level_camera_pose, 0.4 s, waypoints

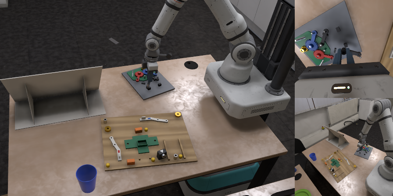R 77 995 1243, 0 100 -1, 20 -1 -98, 14. Base. Camera 1076, 4 67 74, 100 -6 0
R519749561500600499520499402014 B500500500

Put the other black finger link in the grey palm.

R513752579500600500522500403000
